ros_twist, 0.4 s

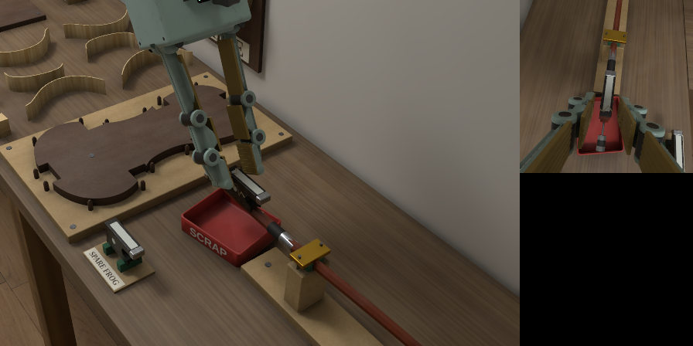R 956 -211 123, 0 -50 -87, -100 0 0, 36. Camera 548 -731 657, 50 58 -64, 78 -62 5

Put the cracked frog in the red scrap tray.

twist: {linear: {x: 0.001, y: 0.000, z: -0.015}, angular: {x: 0.00, y: 0.00, z: 0.00}}
gripper: {position: 0.036}
